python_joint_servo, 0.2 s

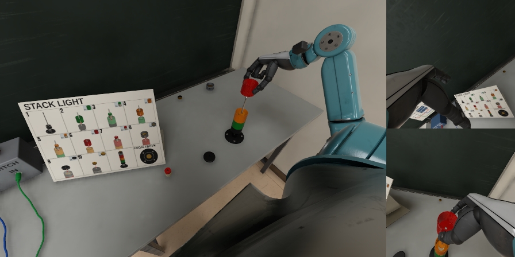R joints -4 49 55 116 76 -94 26, 369 -487 279, 17 47 -87, 94 -35 0, 30, tips 15 16 125, 15 77 125, 7 44 64. L joints 158 -23 -67 18 79 -110 42, 398 -68 701, 12 0 -99, -99 0 -12, 96, tips 15 12 123, 21 -106 124, 4 -106 125. Torso joints 327. Base. Camera 123 -48 580, 52 -41 -75, -61 -79 0
right.servo_j([-0.066, 0.854, 0.960, 2.020, 1.331, -1.647, 0.456])
right.gripper.move(0.030)
right.move_thumb(0.015, 0.016, 0.125)
right.move_index(0.015, 0.077, 0.125)
right.move_middle(0.007, 0.044, 0.064)
left.servo_j([2.750, -0.393, -1.163, 0.308, 1.383, -1.926, 0.725])
left.gripper.move(0.096)
left.move_thumb(0.015, 0.012, 0.123)
left.move_index(0.021, -0.106, 0.124)
left.move_middle(0.004, -0.106, 0.125)
torso.move(0.327)
base.move(0.000, 0.000, 0.000)

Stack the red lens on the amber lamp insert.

right.servo_j([-0.080, 0.824, 0.953, 2.020, 1.315, -1.632, 0.433])
right.gripper.move(0.015)
right.move_thumb(0.015, 0.022, 0.123)
right.move_index(0.016, 0.071, 0.125)
right.move_middle(0.007, 0.045, 0.064)
